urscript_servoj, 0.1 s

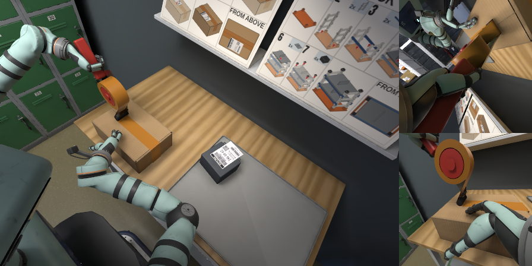R joints 75 -2 -75 100 32 -92 163, 353 277 114, 6 79 -61, 100 -5 3, 81, tips 13 -11 103, 18 89 104, 9 93 104. L joints 19 77 19 95 155 -76 -122, 513 387 319, 93 -33 -15, 35 91 22, 0, tips 64 -48 82, 16 -28 71, 5 -25 68. Torso joints 212. Base. Camera 215 -205 793, 50 30 -82, 64 -76 11
servoj([1.3172, -0.0266, -1.3161, 1.7519, 0.5607, -1.6042, 2.8445]) # right
rq_move(0) # right
set_thumb([0.013, -0.011, 0.103]) # right
set_index([0.018, 0.089, 0.104]) # right
set_middle([0.009, 0.093, 0.104]) # right
servoj([0.3234, 1.3382, 0.3368, 1.6651, 2.7000, -1.3313, -2.1307]) # left
rq_move(255) # left
set_thumb([0.064, -0.048, 0.082]) # left
set_index([0.016, -0.028, 0.071]) # left
set_middle([0.005, -0.025, 0.068]) # left
set_torso([0.212])
set_base([0.000, 0.000, 0.0000])

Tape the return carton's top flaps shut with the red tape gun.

servoj([1.3188, -0.0276, -1.3137, 1.7296, 0.5828, -1.5689, 2.8326]) # right
rq_move(21) # right
set_thumb([0.013, -0.010, 0.103]) # right
set_index([0.018, 0.089, 0.105]) # right
set_middle([-0.002, 0.083, 0.107]) # right
servoj([0.3643, 1.2776, 0.3947, 1.5485, 2.6991, -1.5018, -2.0908]) # left
set_thumb([0.060, -0.049, 0.084]) # left
set_index([0.016, -0.025, 0.065]) # left
set_middle([0.005, -0.025, 0.062]) # left
set_torso([0.211])
set_base([0.000, 0.000, -0.0003])
